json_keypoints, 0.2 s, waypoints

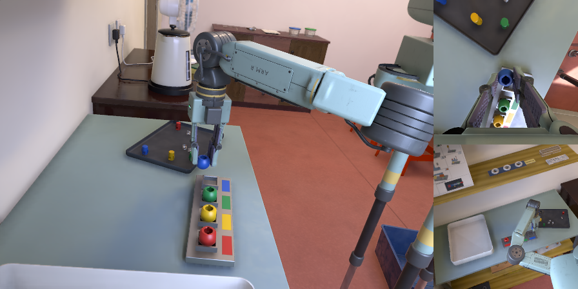R 667 155 73, 1 0 -100, -92 -39 0, 28. Camera 579 837 440, 8 -90 -44, -98 -14 11
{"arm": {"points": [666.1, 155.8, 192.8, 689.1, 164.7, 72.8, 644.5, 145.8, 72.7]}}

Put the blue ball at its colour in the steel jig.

{"arm": {"points": [648.8, 176.0, 190.8, 658.2, 177.6, 70.7, 638.6, 173.7, 70.8]}}
